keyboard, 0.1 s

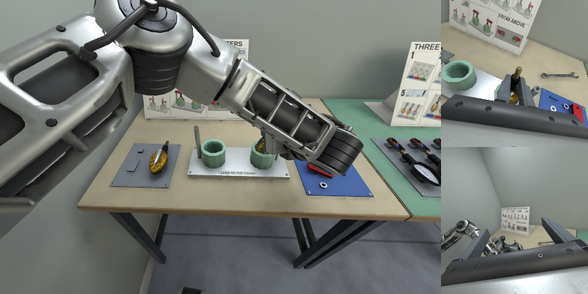R 354 -31 176, -57 7 82, 82 5 56, 110. L 131 293 363, -20 50 84, 97 -1 23, 17. Base. Head 8 44. Camera 422, 0 70 72, 100 0 0

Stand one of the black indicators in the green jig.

L> d1 f1 x17
